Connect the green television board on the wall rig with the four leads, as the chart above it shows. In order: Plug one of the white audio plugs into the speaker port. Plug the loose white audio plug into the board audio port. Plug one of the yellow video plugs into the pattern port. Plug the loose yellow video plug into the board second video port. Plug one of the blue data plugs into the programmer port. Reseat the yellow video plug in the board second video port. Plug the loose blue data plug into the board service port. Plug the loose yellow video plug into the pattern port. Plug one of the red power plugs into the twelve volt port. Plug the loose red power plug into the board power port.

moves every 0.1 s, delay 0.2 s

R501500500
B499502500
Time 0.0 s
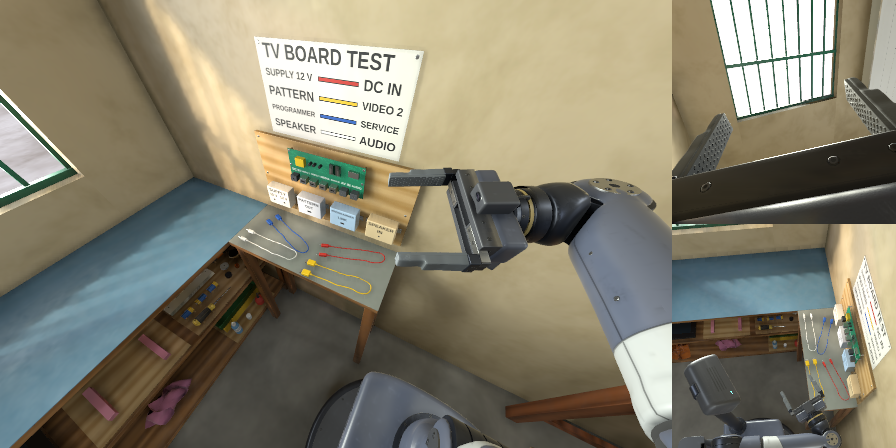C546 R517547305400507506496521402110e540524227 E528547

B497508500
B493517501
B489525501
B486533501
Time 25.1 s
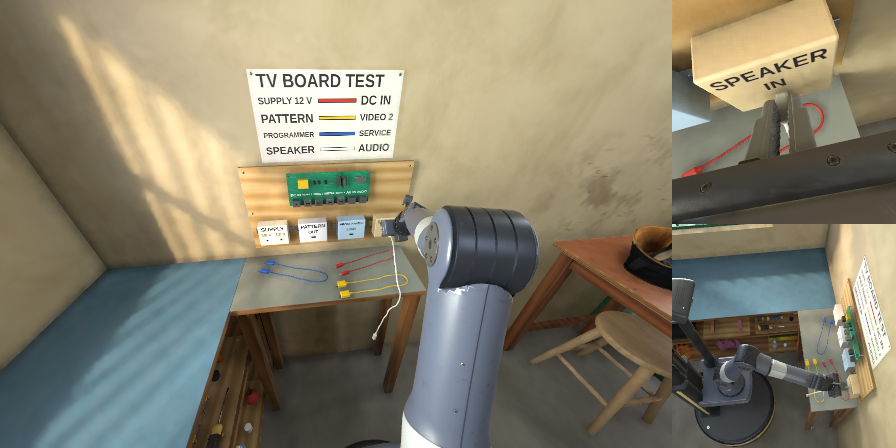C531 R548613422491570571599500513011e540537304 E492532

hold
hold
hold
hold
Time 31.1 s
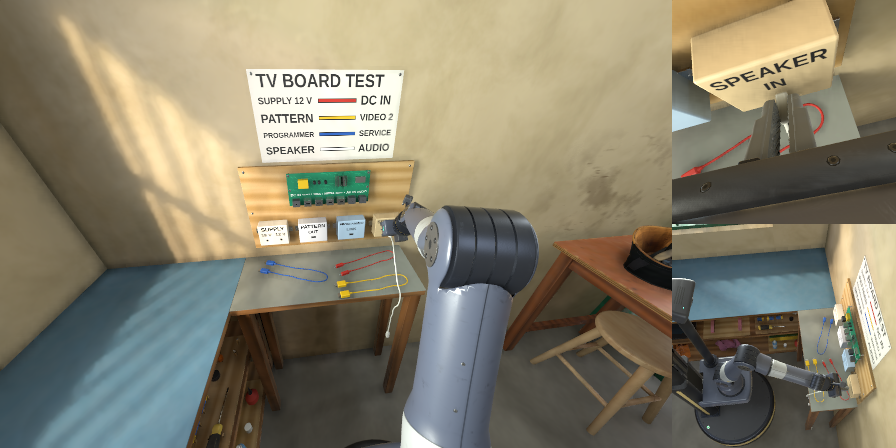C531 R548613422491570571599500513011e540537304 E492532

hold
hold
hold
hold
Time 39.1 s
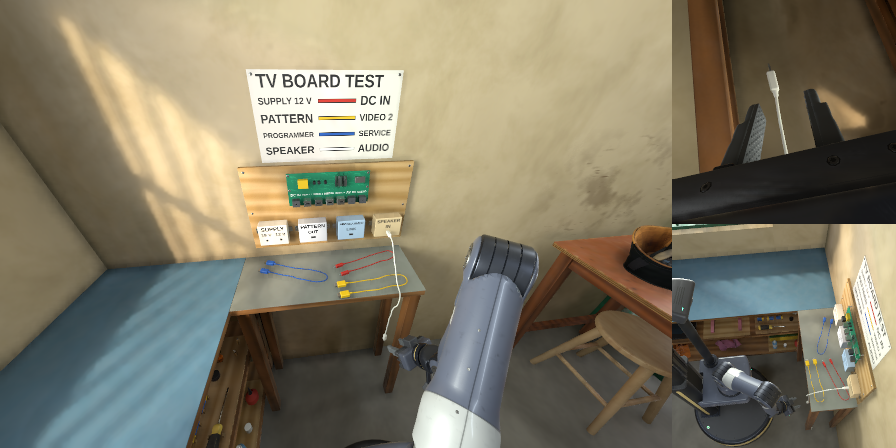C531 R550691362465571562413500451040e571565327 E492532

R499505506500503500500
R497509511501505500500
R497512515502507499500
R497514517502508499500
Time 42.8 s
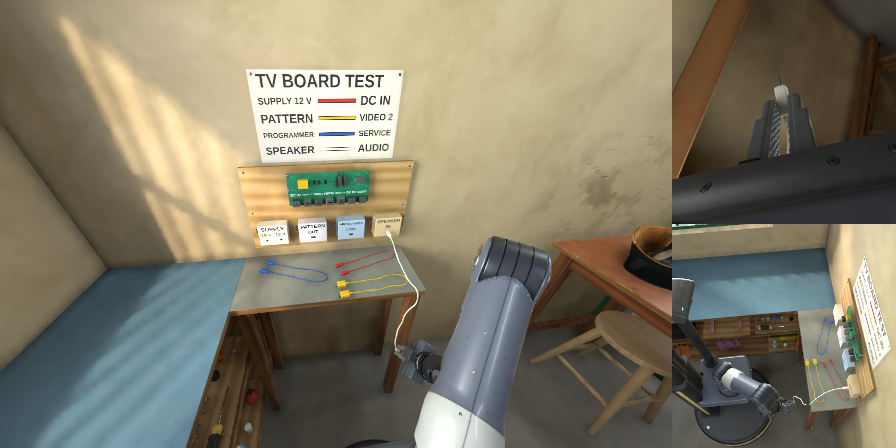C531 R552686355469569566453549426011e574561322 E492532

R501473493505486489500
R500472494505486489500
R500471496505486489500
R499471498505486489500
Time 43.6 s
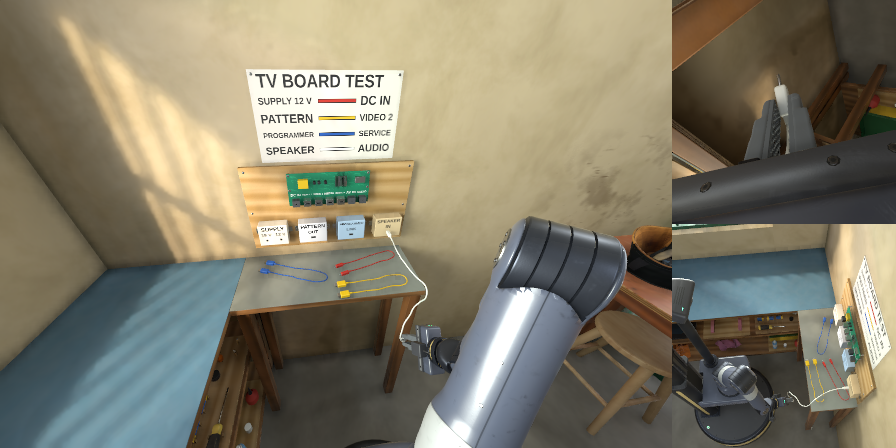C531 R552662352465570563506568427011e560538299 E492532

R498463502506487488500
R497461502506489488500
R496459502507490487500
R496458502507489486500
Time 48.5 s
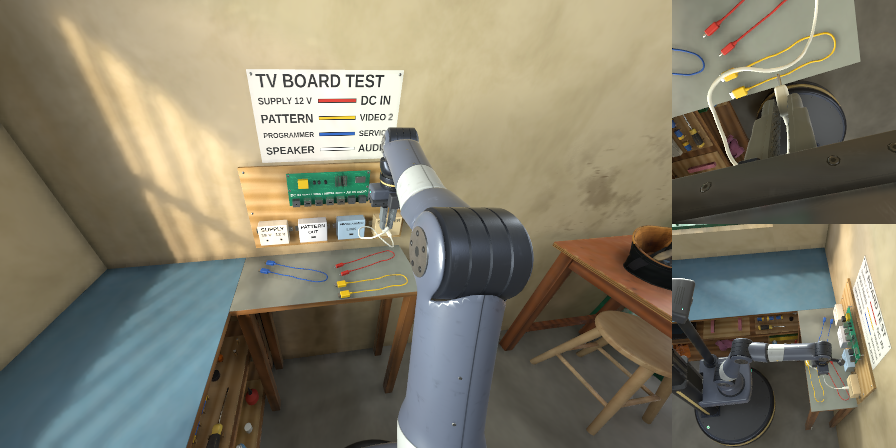C531 R535584387500600505599500513011e534534300 E492532

R500499501502500501500
R500498503505500501500
R499497507510500501500
R499496509514500502500
R499495511517500502500
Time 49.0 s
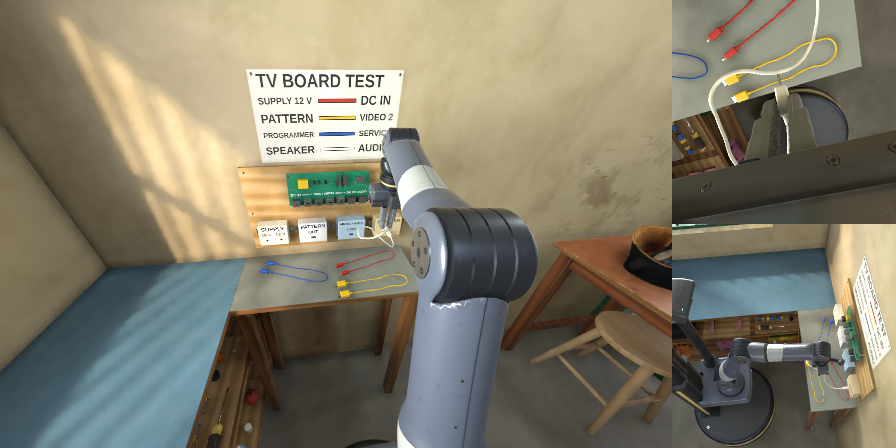C531 R534583389499599513599500513011e534533297 E492532

R499494513518500502500
R498494514519500502500
R498495514519500503500
R498495517519500503500
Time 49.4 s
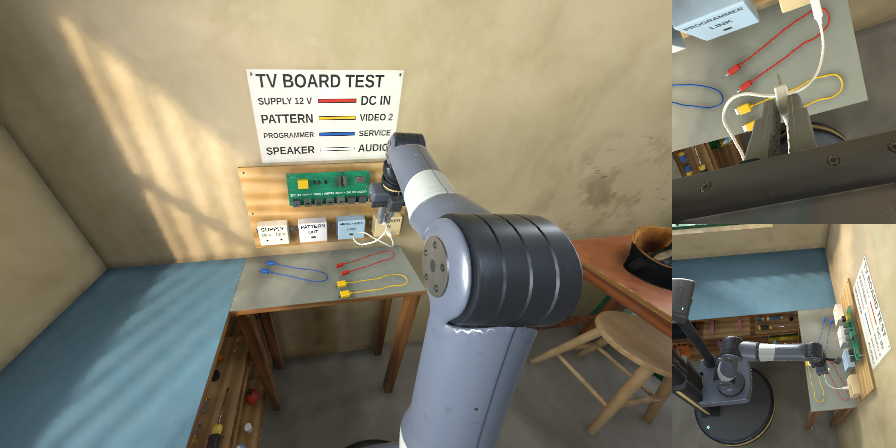C531 R534582395496593538599500513011e534530288 E492532

R499497519519500502500
R498499520517500502500
R498500519515500502500
R499499514511500502500
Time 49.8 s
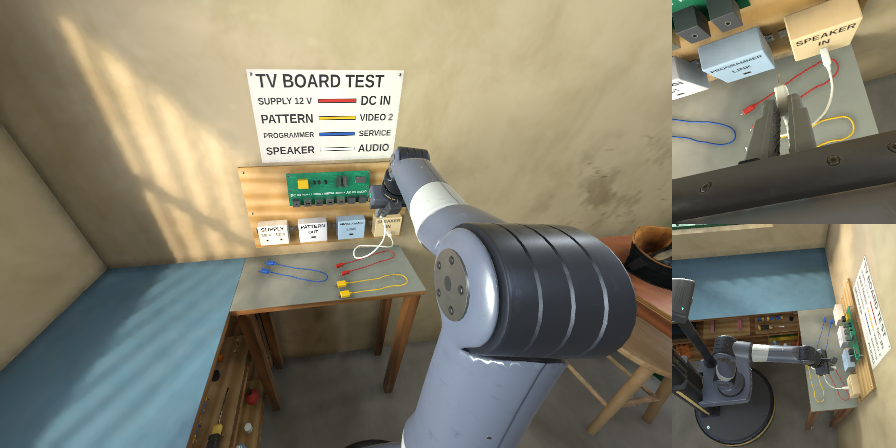C531 R533581403492579561599500513011e534529282 E492532

R500499508508500501500
hold
hold
hold
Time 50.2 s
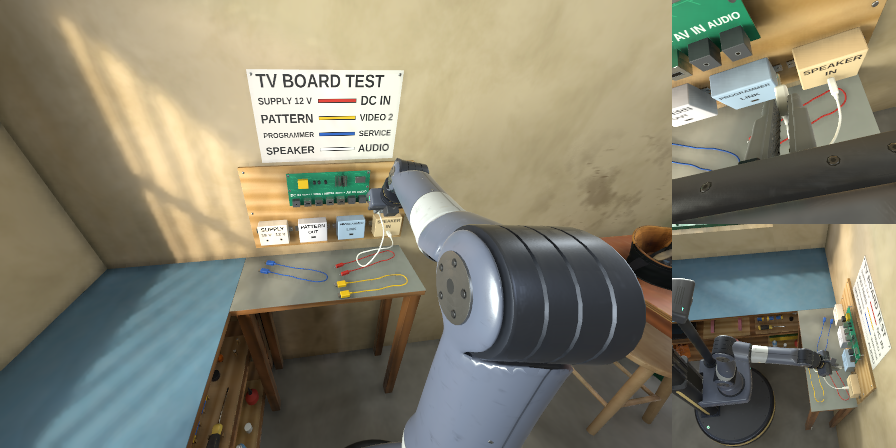C531 R532581407491571570599500513011e534529282 E492532

R500500500
hold
R497499501
R492498503
R486497506
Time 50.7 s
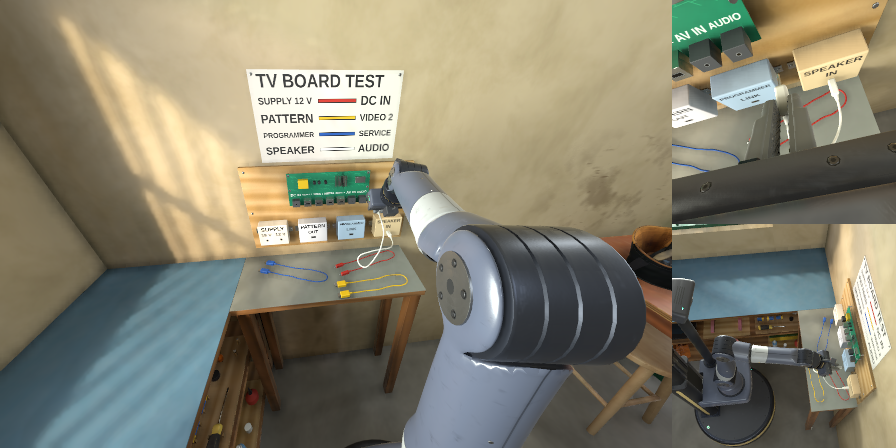C531 R532581407491571570599500513011e534529282 E492532

R482496508
R484496508
R488497509
R493498509
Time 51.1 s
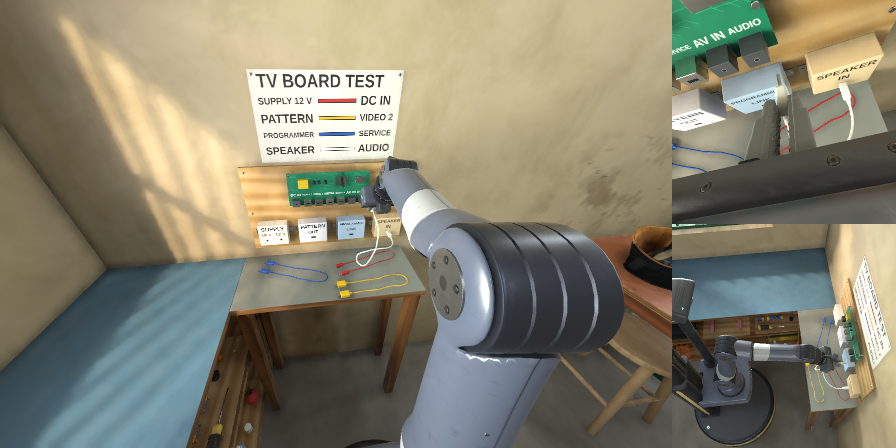C531 R526579410491571570599500513011e533530285 E492532

R497499508
R499499508
R499499507
R500499506500500500500
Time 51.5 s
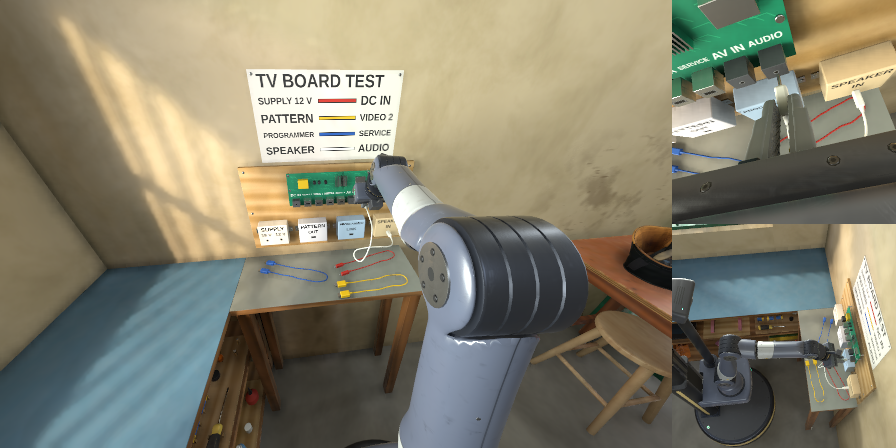C531 R523579414491571570599500513011e532531289 E492532

R500499505
hold
hold
hold
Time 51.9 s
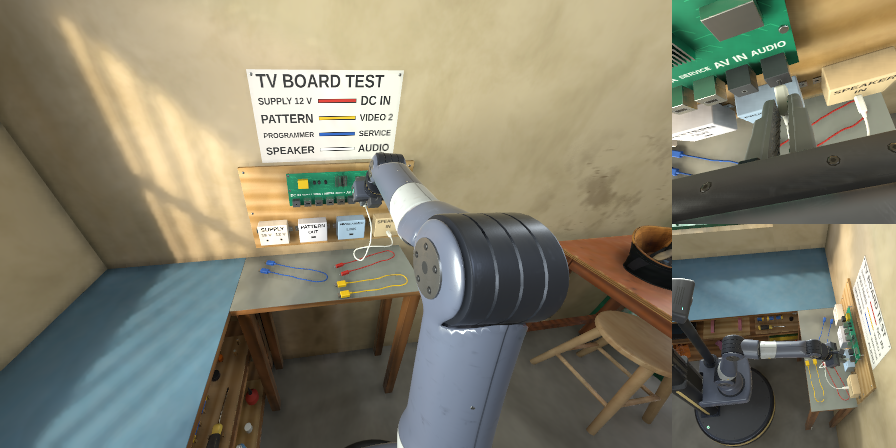C531 R522579416491572569599500513011e532531291 E492532

R500500506
R499500510
R499500512
R499500513
R499500512
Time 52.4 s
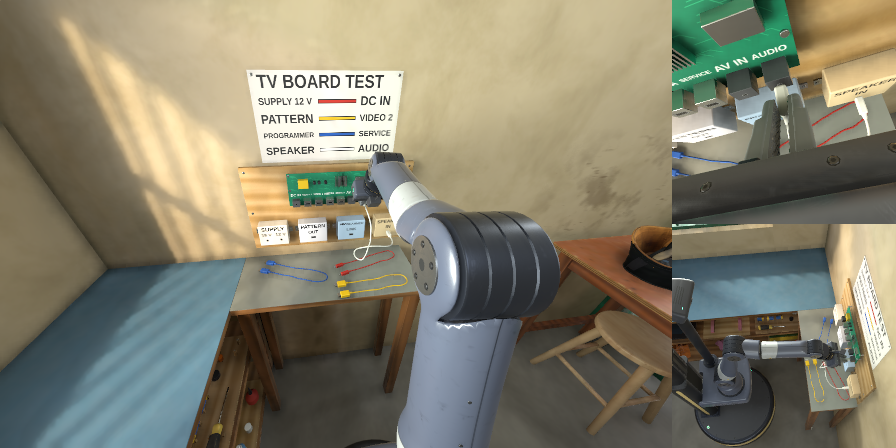C531 R522579418491572568599500513011e532532293 E492532

R499500511
R499500507
R500500503
R500500501
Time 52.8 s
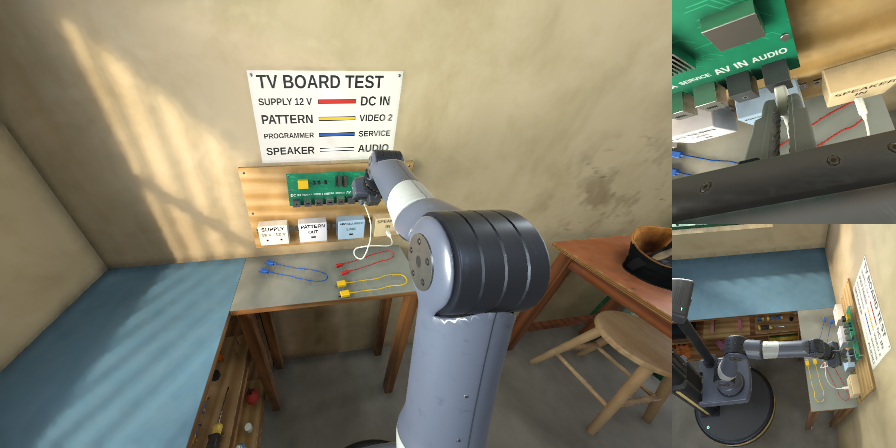C531 R522579418491573568599500513011e532532294 E492532

R500500500
R500500500
hold
hold
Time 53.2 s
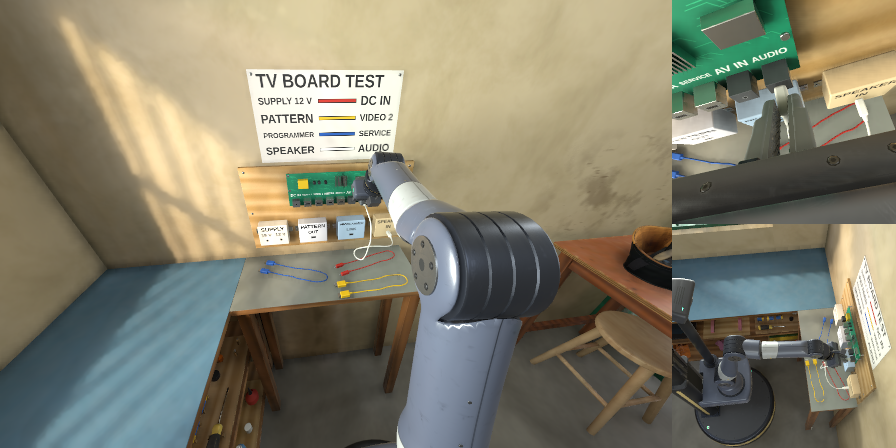C531 R522579417491572569599500513011e532532292 E492532

R500500499
R500500498
hold
hold
R500500498500500500513
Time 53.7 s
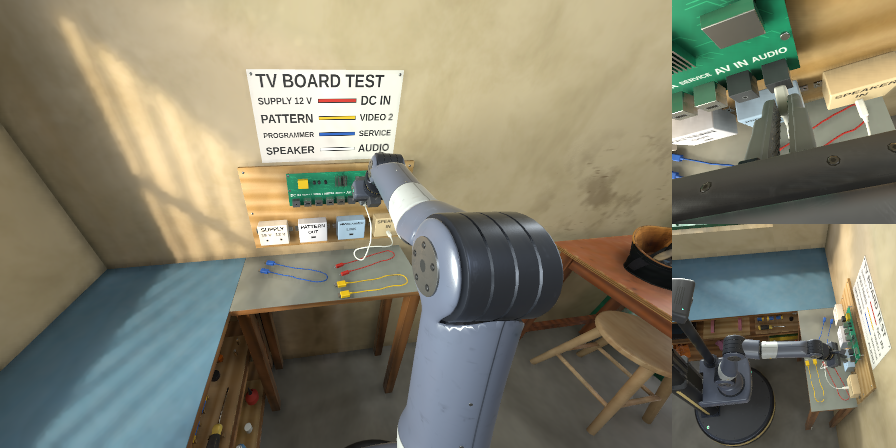C531 R522579417491571570599500513011e532531291 E492532

hold
hold
R501499499
R501497498
R501495496
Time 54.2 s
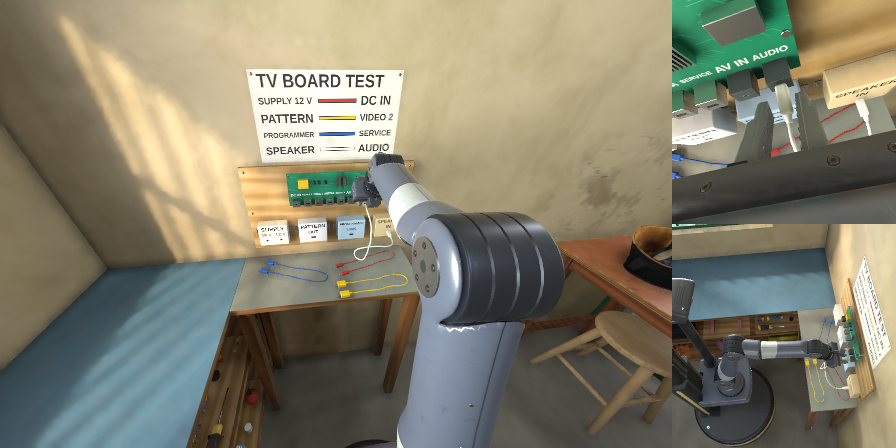C531 R522579417491571570599500513024e532531291 E492532

R502491489
R503487481
R504487472500498500521
R503493466499495500500
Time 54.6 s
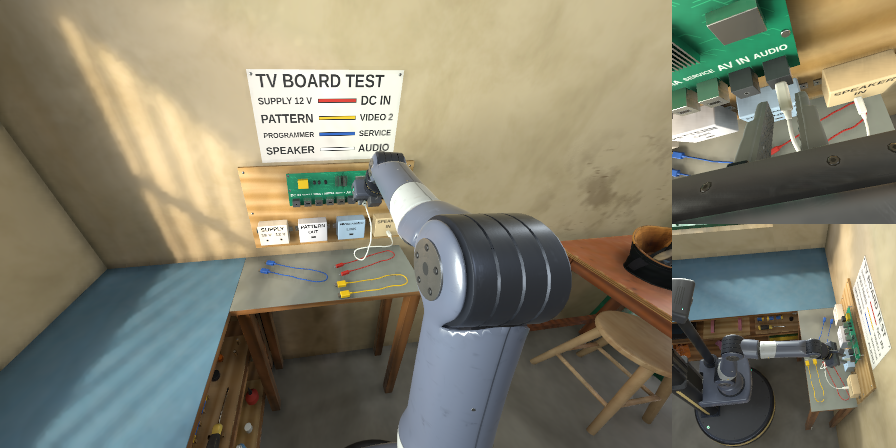C531 R523576414491571570599500513024e532530286 E492532

R502502462499490500500
R502511462500486500500
R501517462500483499500
R500519462499481499500
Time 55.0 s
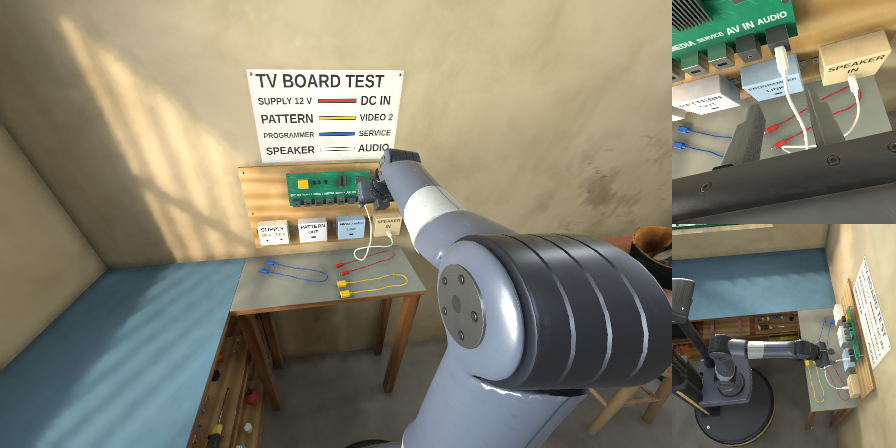C531 R524575399484571568597500523045e533528273 E492532

R500520463499481499500
R501520462499481499500
R501520463499481499500
R501522463499480500500
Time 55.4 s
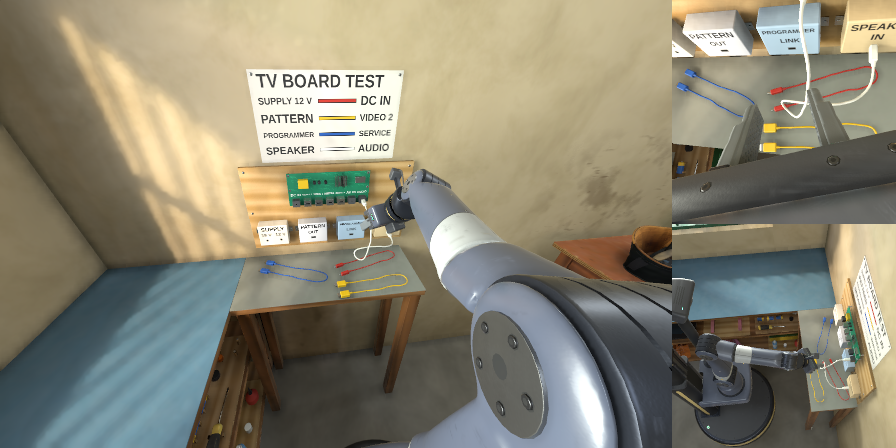C531 R524583383467572561587499549045e533527263 E492532

R499524470499480500500
R497529478499480499500
R495536487499480499500
R493539494499481499500
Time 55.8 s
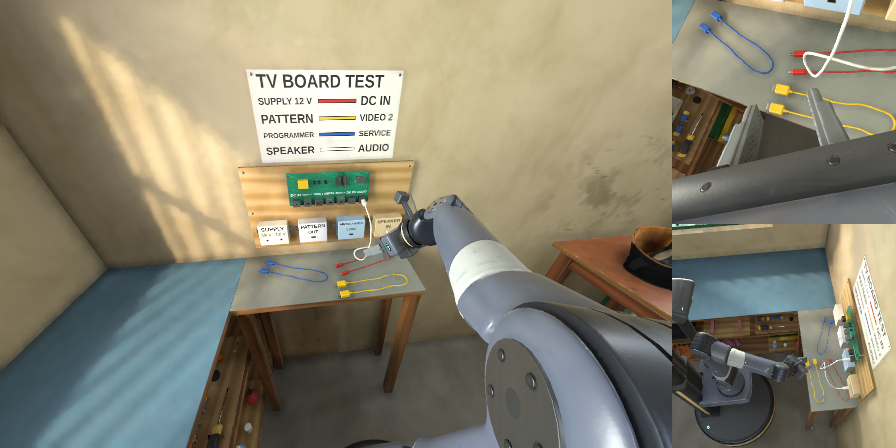C531 R523593368450572548569499572045e533527262 E492532

R492542497499481499500
R493542498500481499500
R493541500500480499500
R493538503499480499500
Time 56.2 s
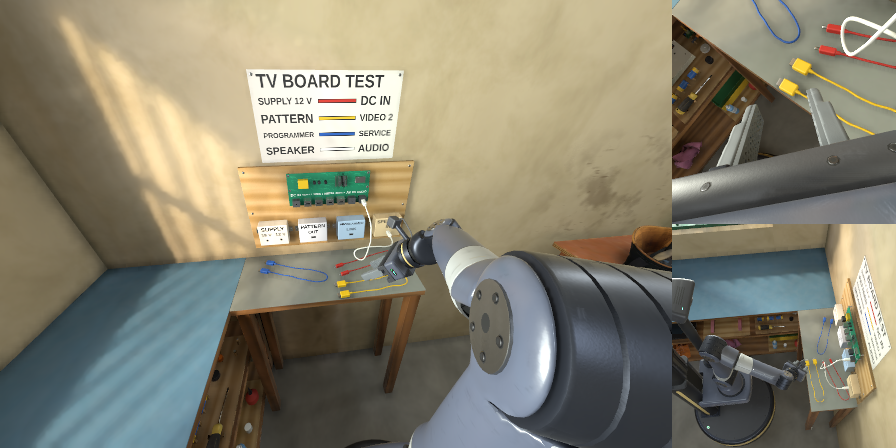C531 R520611365440573532546499589045e537528277 E492532

R493531510499482500500
R494523519500482500500
R495514522500485499500
R497508518500490499500
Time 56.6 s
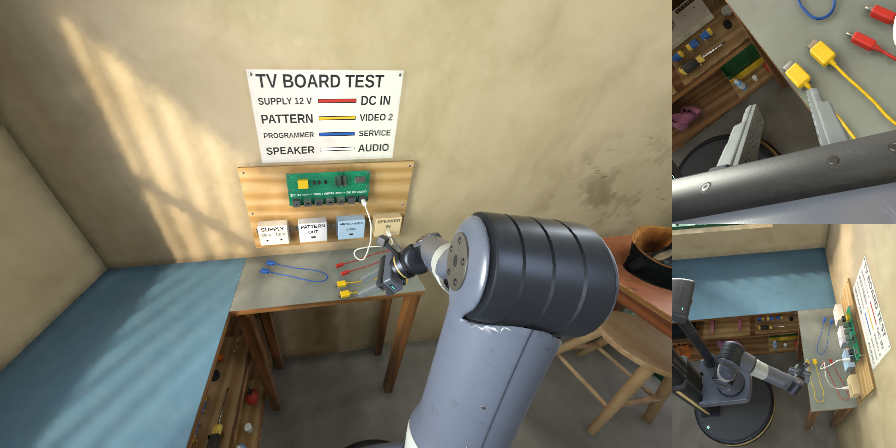C531 R517626368433573512518500598045e541534297 E492532

R498503511500494500500
R499500504
hold
hold
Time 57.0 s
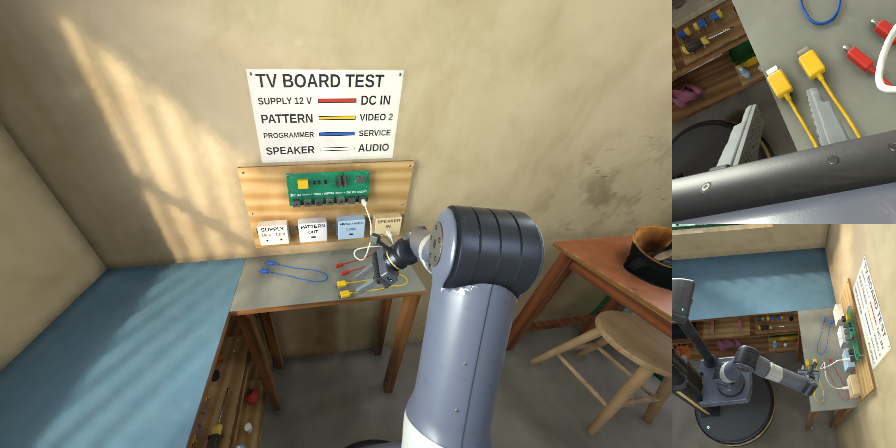C531 R516629375433574503504500600045e541537305 E492532

R498502499500500500495
R494505499
R489509498
R485511498500499501500
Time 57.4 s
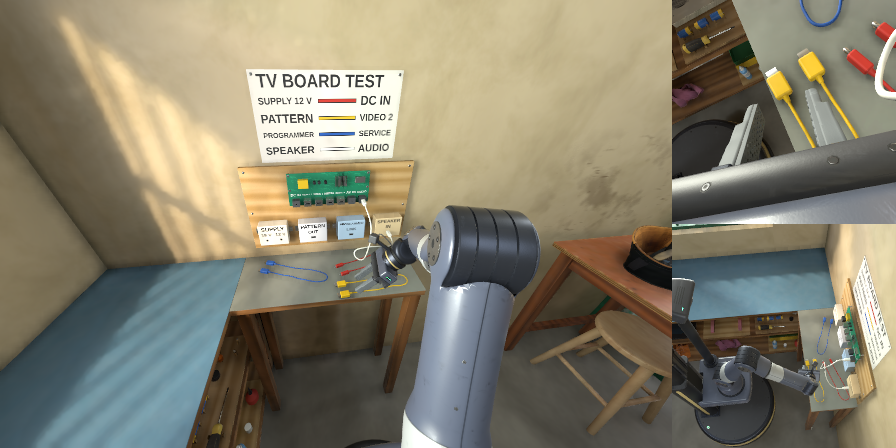C531 R514630375433574503504500600040e541537305 E492532

R485512498
R487511499
R489509499
R491508499
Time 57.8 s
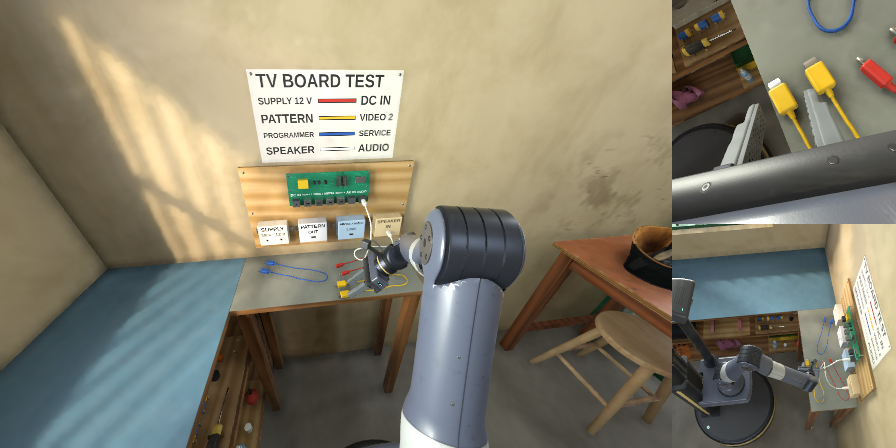C531 R508635375432573502503500600040e539539308 E492532

R494506500
R496504500
hold
hold
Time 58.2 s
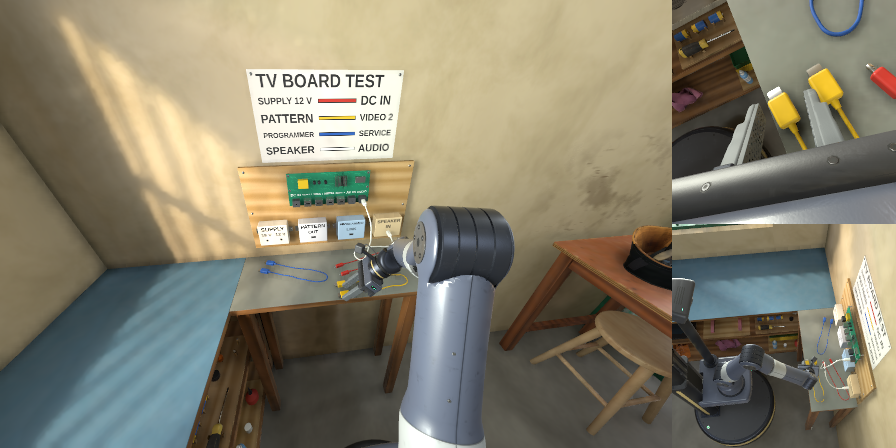C531 R505638375432573502503500600040e538539310 E492532

hold
hold
R500499499500500500460
hold
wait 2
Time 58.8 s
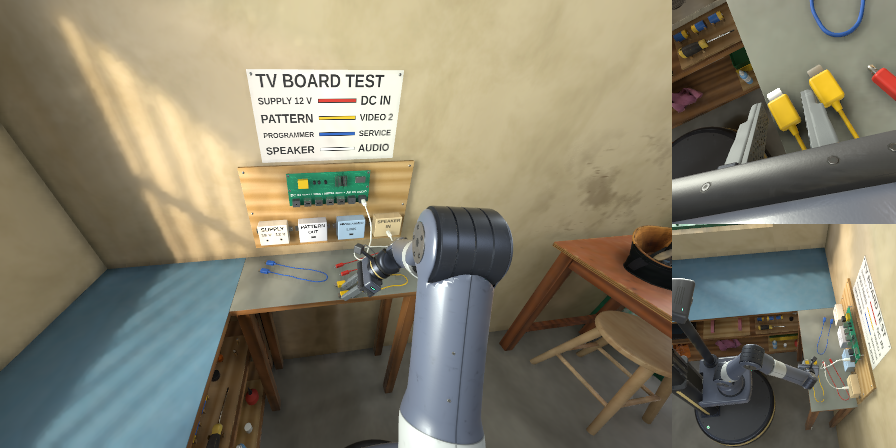C531 R505638374432573502503500600026e538539309 E492532

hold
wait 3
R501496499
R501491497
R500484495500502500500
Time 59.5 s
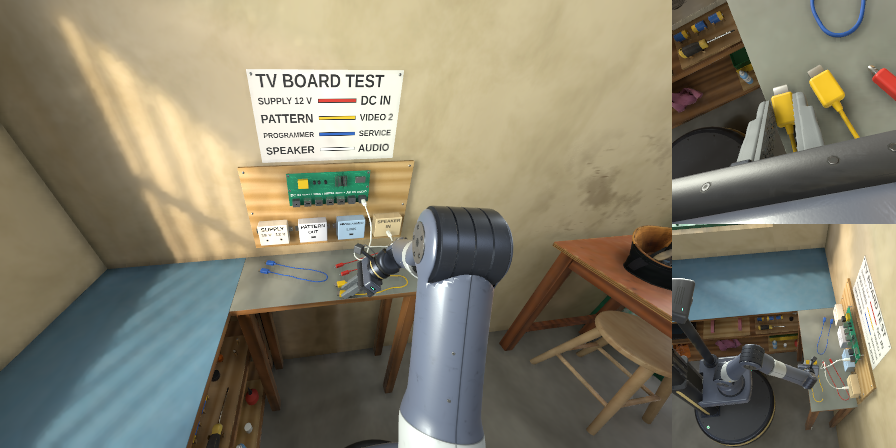C531 R505638374432573502503500600020e538539309 E492532

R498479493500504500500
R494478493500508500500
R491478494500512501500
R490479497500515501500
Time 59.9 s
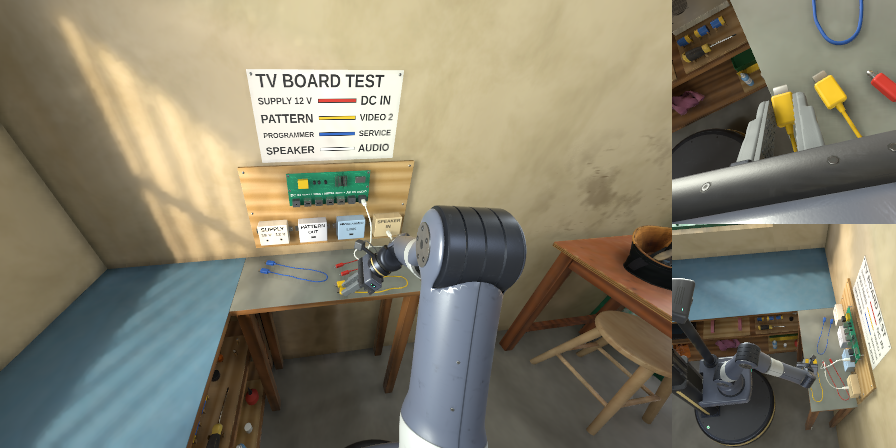C531 R505631372432574505508500600020e537535301 E492532

R489480499500517500500
R488481499500518500500
R488481499500518500500
R489483503500518500500
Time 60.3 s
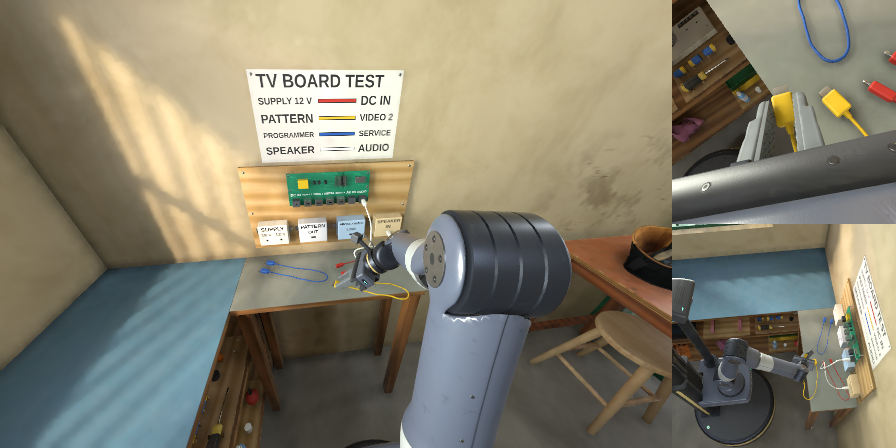C531 R500622371435573521531500595020e534530288 E492532

R491485507500518500500
R493491513500517500500
R496495518500517500500
R497497522500518500500
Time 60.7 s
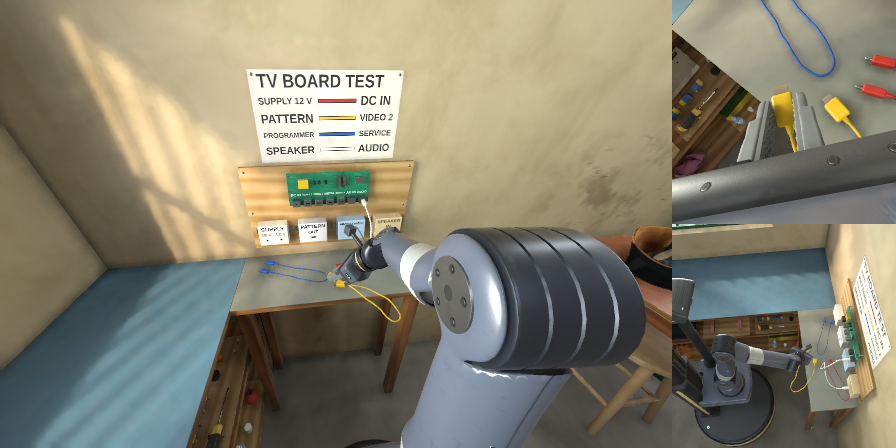C531 R495616374443574537555500584020e532528279 E492532

R498498523500518500500
R498499523500518500500
R498499524500518500500
R498499522500517500500
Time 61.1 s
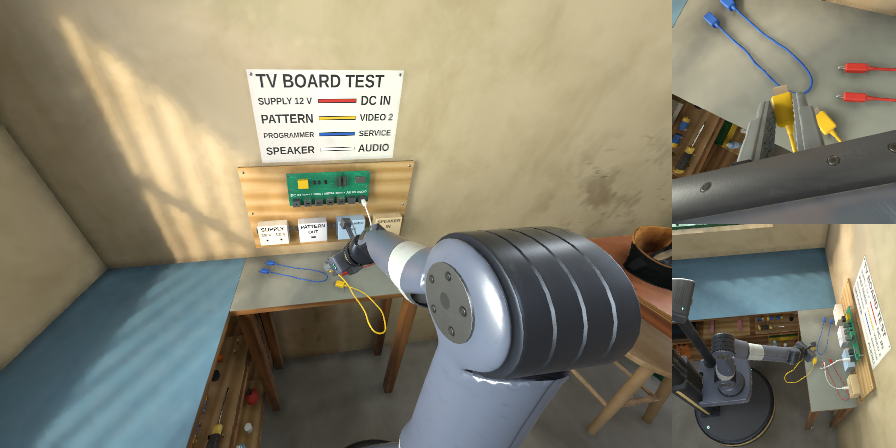C531 R494615383455574550575500566020e530529282 E492532

R498499521501516500500
R499499520501516500500
R499498519500515500500
R499498518500515500500
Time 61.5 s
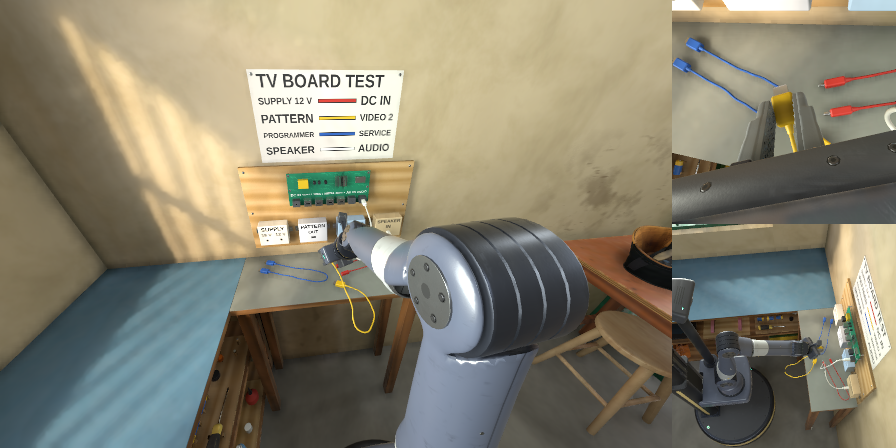C531 R493615393470574560589500546020e528530286 E492532

R499499517500515500500
R499499517500514500500
R500499515500512501500
R500499511500510501500
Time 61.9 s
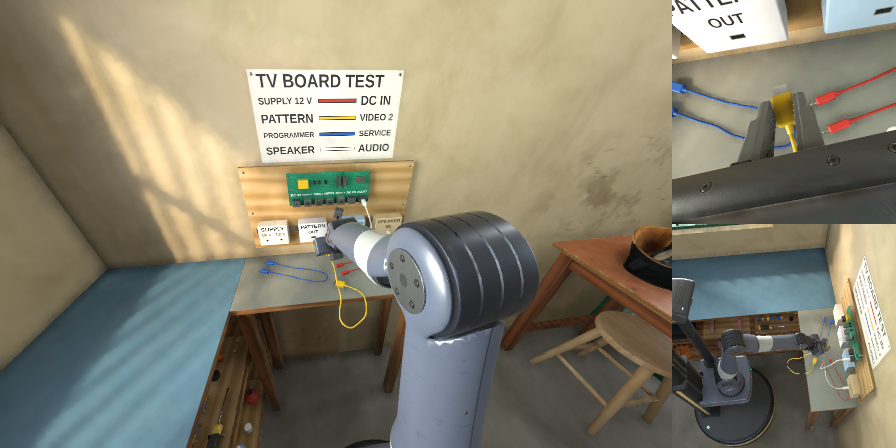C531 R492615401484574565597499525020e524532292 E492532

R500499507500506500500
R500499503501503500500
hold
R501499499500500500500
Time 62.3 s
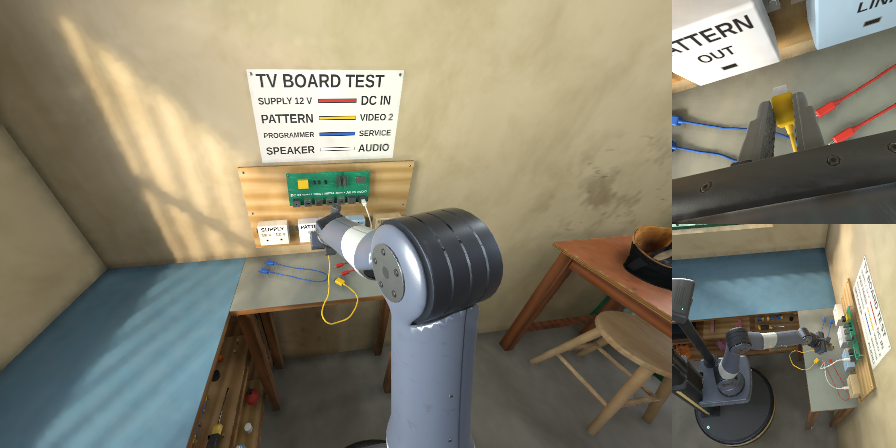C531 R492615405492574566599500513020e522533295 E492532

hold
hold
hold
hold
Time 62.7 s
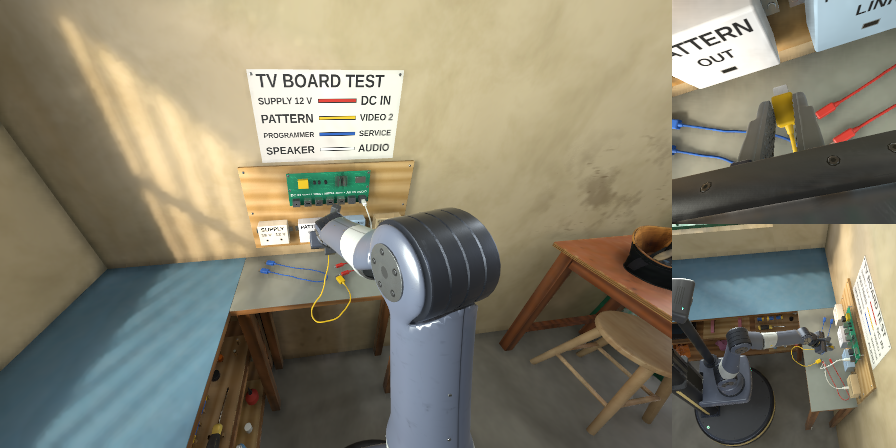C531 R492614405492574567599500513020e522533295 E492532

hold
R501500499
hold
hold
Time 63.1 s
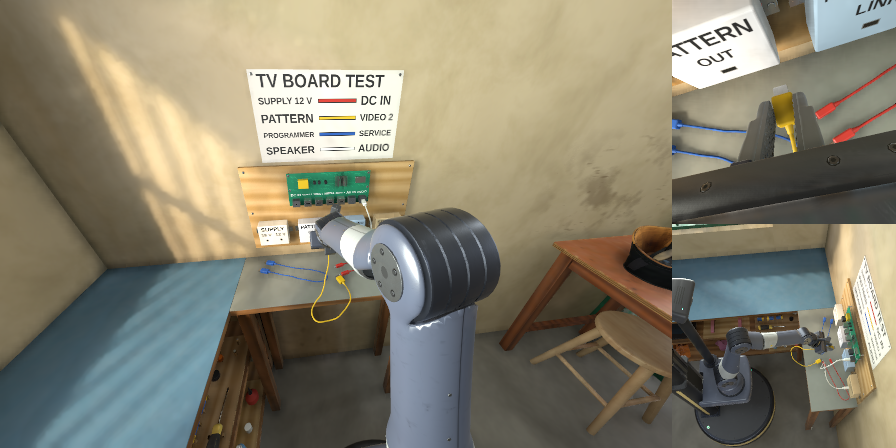C531 R492615405492574567599500513020e522533295 E492532

hold
R498498500
R493498501
R487497503
R482497505
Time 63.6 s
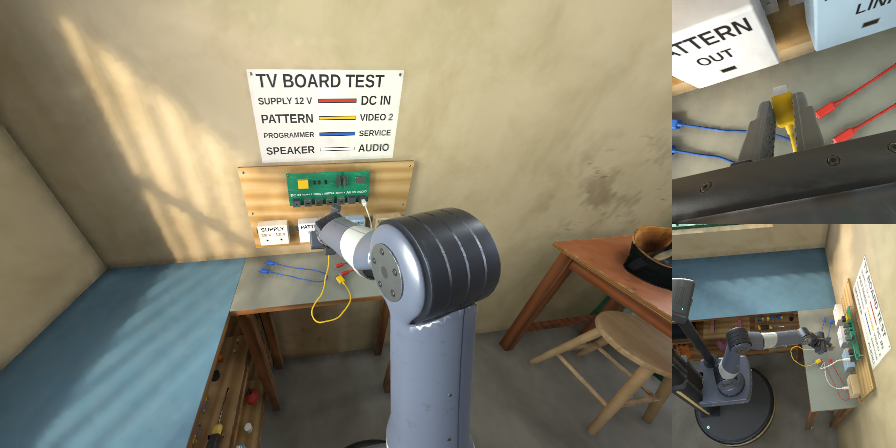C531 R491614406492574567599500513020e522533295 E492532

R480496506
R481496506
R487497506
R493498507
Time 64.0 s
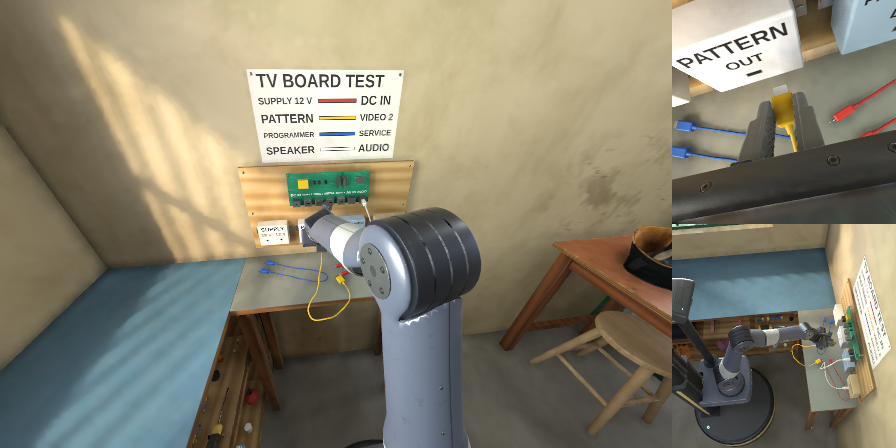C531 R483613408492574567599499513020e518535298 E492532

R496498507
R498499507
R500499508
R500500509
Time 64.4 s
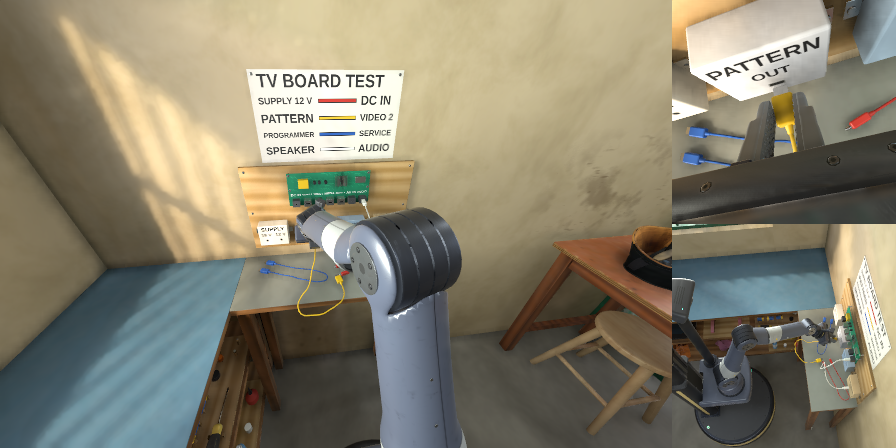C531 R480613411492574567599499513020e517536301 E492532

R500500511500500500500
R500500512
R500500511
R500500510
